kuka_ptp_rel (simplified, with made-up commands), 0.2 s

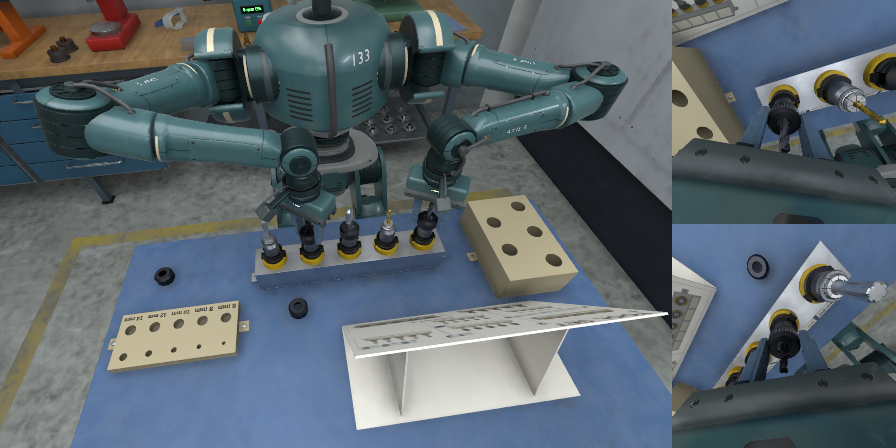R joints 108 29 -109 126 -82 73 -48, 324 -78 149, 0 -1 -100, -63 -78 0, 41. L joints 92 54 -93 133 90 -88 49, 325 177 147, 0 0 -100, -50 -86 0, 41. Torso joints 425. Base. Camera 760 -65 690, -64 6 -77, 13 99 -3

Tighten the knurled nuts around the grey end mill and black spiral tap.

R: PTP_REL {A1 0.40, A2 -0.51, A3 -0.30, A4 0.10, A5 -0.02, A6 -0.24, A7 24.32}
R: GRIP(29.9)
L: PTP_REL {A1 -0.64, A2 0.06, A3 0.70, A4 0.32, A5 -0.35, A6 -0.51, A7 -23.46}
L: GRIP(30.1)
